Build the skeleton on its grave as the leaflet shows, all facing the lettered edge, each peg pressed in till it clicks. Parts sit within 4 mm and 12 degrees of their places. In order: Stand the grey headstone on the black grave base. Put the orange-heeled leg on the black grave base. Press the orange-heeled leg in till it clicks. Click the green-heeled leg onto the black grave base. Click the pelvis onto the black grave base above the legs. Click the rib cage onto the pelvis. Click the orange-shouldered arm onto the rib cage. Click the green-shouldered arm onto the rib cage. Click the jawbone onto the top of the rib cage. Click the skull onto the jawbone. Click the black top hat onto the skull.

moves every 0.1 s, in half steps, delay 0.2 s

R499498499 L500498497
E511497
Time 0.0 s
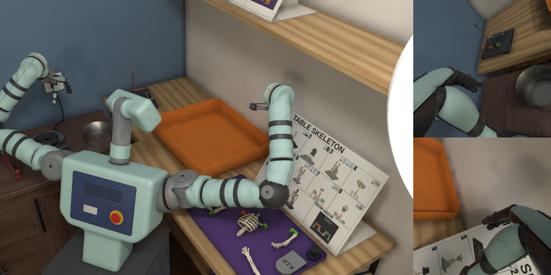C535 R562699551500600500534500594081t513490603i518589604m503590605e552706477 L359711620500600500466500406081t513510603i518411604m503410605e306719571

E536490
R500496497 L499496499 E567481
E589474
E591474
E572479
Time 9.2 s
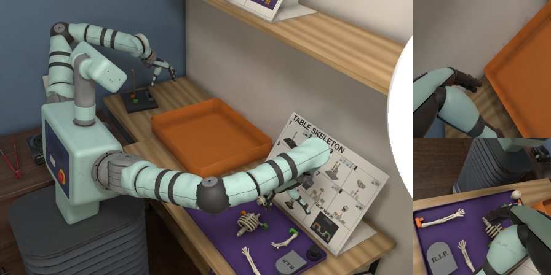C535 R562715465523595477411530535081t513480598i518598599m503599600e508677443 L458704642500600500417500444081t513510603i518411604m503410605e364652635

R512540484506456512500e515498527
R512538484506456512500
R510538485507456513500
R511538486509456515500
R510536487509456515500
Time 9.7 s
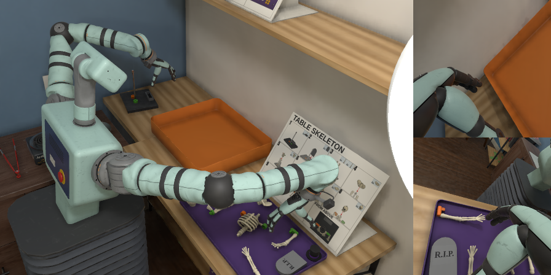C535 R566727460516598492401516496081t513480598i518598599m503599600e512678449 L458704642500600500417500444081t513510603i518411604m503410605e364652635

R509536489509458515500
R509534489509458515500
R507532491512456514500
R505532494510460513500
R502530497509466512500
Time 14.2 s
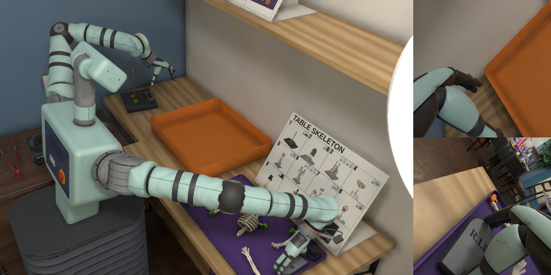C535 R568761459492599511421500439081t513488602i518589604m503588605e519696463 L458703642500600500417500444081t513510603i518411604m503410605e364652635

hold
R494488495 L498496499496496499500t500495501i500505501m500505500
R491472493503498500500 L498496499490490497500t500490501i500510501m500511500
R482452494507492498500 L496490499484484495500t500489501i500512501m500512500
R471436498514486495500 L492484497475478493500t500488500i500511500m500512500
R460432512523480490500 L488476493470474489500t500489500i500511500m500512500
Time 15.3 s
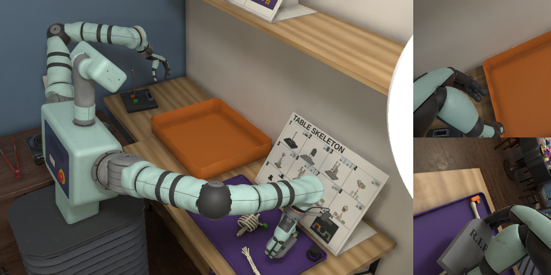C535 R557742465499594533436525427081t513489603i518589604m503588605e506679440 L456697639513595470436485425041t513488605i518435606m504435605e360654636

R442460571539490492500 L491476485467472490500t500497500i500504500m500503500
R443464572539492495500 L491482485467472490500t501486497i500511498m500506499
R444468575537496498500 L493490487469474491500t500501500i500499500m500501500
R444468578536498500500 L494496488472476491500
R444470578537500501500 L496498492479482494500i500494501
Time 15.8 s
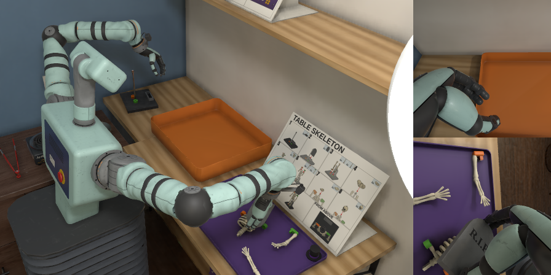C535 R543731485502576565450557435081t513489603i518589604m503588605e495674429 L455690634533579448456464418023t513477604i518443605m504440605e355656637

R443472580536502503500 L498500493487490497500
R444474581533502506500 L498500496
R445476584534504509500t499519503i500485504m501490501
R445478584533506510500
R443478585530506511500
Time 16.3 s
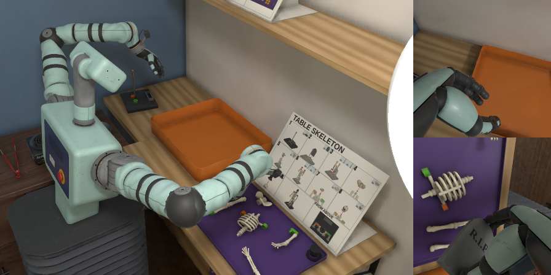C535 R527722511502549587449575459081t513489603i518589604m503588605e491672427 L455690632544568441465452419029t513481604i518440605m504440605e353658637

R442478587530506513500
R442478587529508515500
R444480588528508517500
R444482588526508518500
R444482588524510521500e544512547
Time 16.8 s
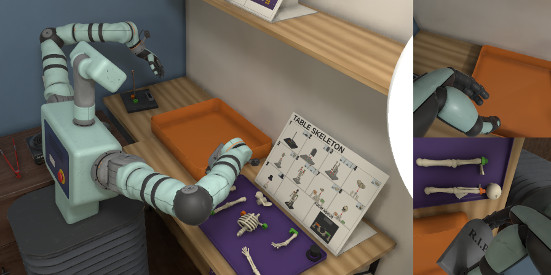C535 R512716536505525597438577484081t513489603i519589604m503588605e498674432 L455690632544568441465452419029t513481604i518440605m504440605e353658637

R442482587523510523500
R441482588520512523500
R443482590517512526500
R443482590516512528500
R443484590515512530500
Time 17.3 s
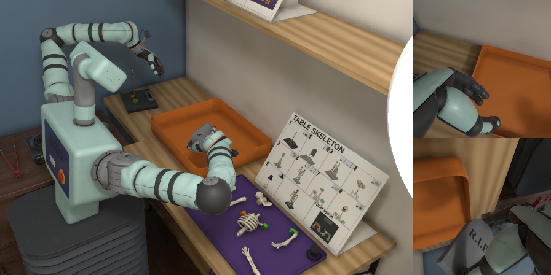C535 R497712561512506599423564505081t513489603i519589604m503588605e511678448 L455690632544568441465452419029t513481604i518440605m504440605e353658637

R442484587512512530500
R443484585511512531500t500519502i498484503
R445484587507514533500
R445484587503514538500
R445484584499516540500
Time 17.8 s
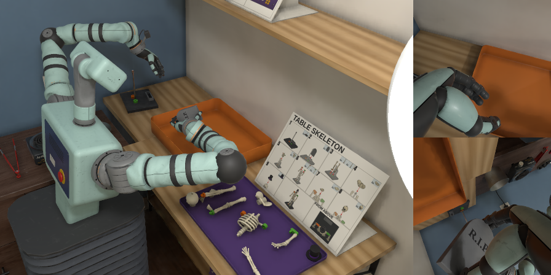C535 R483707586523499597410537521081t513490603i518589604m503588605e519673478 L455690632544568441465452419029t513481604i518440605m504440605e353658637

R447484581496518540500
R452484574492518542500t498516502i499482504m501488501
R458486566487518543500
R468486551485518539500
R476488534484516533500
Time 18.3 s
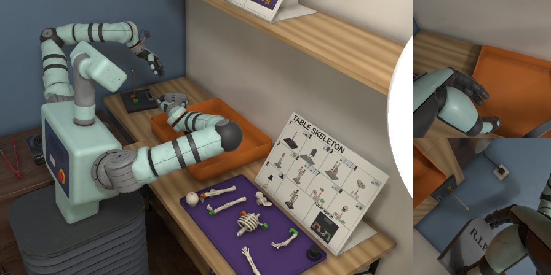C535 R471705608535512593406506534081t514491603i518590604m503589605e516672501 L455690632544568441465452419029t513481604i518440605m504440605e353658637

R485490519486512525500
R492494507490506515500
R497496500495502506500
hold
hold
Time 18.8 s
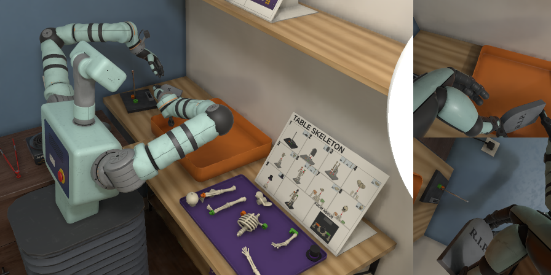C535 R466703617539534585413485546081t514490603i518590604m504588605e511667513 L455690632544568441465452419029t513481604i518440605m504440605e353658637

hold
Rt497516502
hold
R499494494 L501496493
hold
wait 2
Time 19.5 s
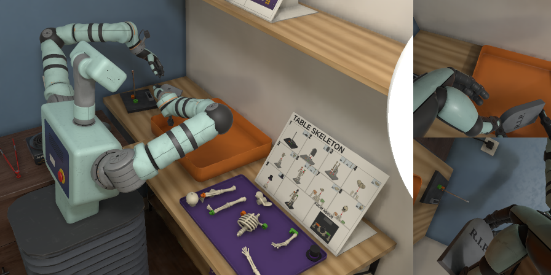C535 R466703617540535585413486547081t513490603i518589604m504588605e511666513 L455690632544568441465452419029t513481604i518440605m504440605e353658637

L504506488
L510516480500498500500
L516524470
L520530465500498500500
L520530468
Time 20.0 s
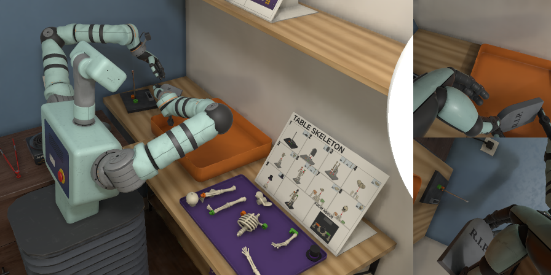C535 R466703617540535585413486547081t513490603i518589604m504588605e511666513 L457693629545568441466452419029t513481604i518440605m504440605e355656637

L517526472
L512516481
L506506489
hold
R498496496
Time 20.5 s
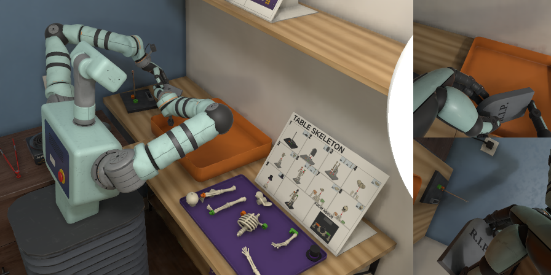C535 R466703617540535585413486547081t513490603i518589604m504588605e511666513 L462700622545568441467452419029t513481604i518440605m504440605e359653635

Lt500497500i500502500m500503500
Lt500495500i500505500m500505500
hold
Lt500496500i500505500m500505500
Lt500497500i500505500m500505500
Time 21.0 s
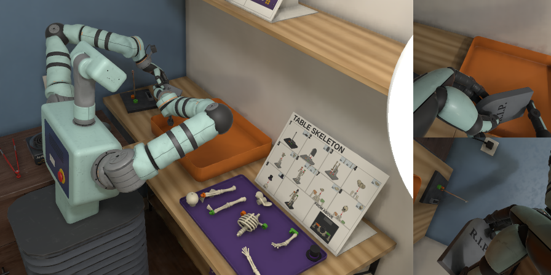C535 R466703616540535585413486547081t513490603i518589604m504588605e511666513 L462700622545567441467452419021t513478604i518444605m504444605e360653635

Lt500497500i500505500m500505500
Lt500497500i500505500m500505500
Rt498515502i499482503 Lt500497500i500505500m500505500
Lt500496500i500505500m500505500
Lt499500500i500501500m500501500
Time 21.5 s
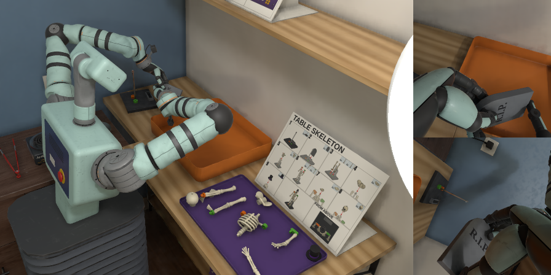C535 R466703616540535585413486547081t513490603i518589604m504588605e511666513 L462700622545567441467452419010t513474604i518450606m504451606e360653635

Lt500493498i500505498m500503498
Lt501484495i499510496m500505497
Lt502479492i499514494m500507496
hold
Lt502480492i499515494m501508497
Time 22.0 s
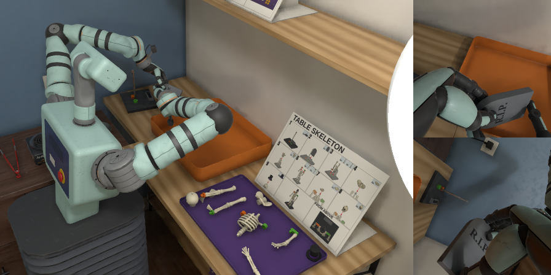C535 R466703616540535585413486546081t513489603i518588604m504588605e511666513 L462700622545567441467452419007t513472604i518452605m503452605e360653635

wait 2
Rt499511502i500487503m500492500
Rt500504501i500496501m500497500
Rt500499500i500501500m500501500
Rt500499500i500501499m500501500
Rt500499500i500502499m500502500
Rt500499500i500502499m500503499
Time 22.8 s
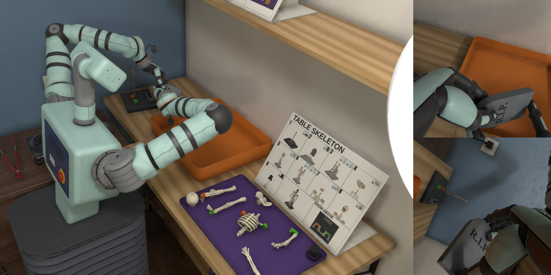C535 R466703616540535585413486547081t512487602i518590603m503589605e511666513 L462700622545567441467452419007t513472604i518453606m504452606e360653635

Rt500496498i500506496m500506497
Rt500491495i500511493m500509494
Rt500493496i500509495m500507496
Ri500504498
Rt500500499i499499501
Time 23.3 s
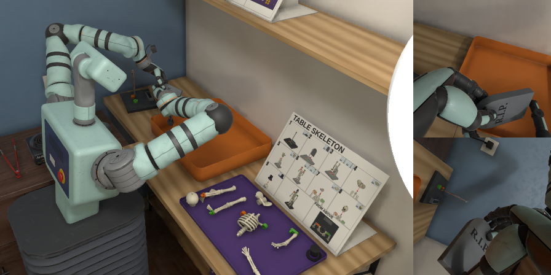C535 R466703616540535585413486547081t513481599i518599598m503597601e511666513 L462700622545567441467452419007t513472604i518453605m504452606e360653635

hold
hold
R498494493
R494492485
R488488473
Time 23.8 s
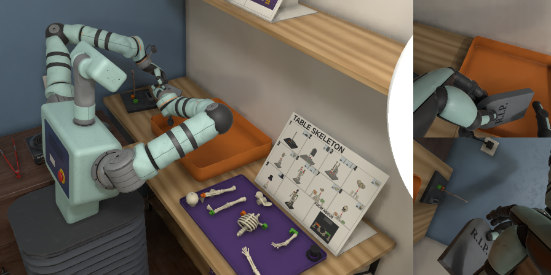C535 R466703616540535585413486547081t513479598i517599598m503599600e511666512 L462700622545567441467452419007t513472604i518453605m504452606e360653635

R485482460499500502500
R488476447499502507500 L497494500504502498500
R494474437497502513500 L496490505510504500500
R513476431494502521500 L496490512520506500500e502502501
R537476430493504528500 L497490520529510502500
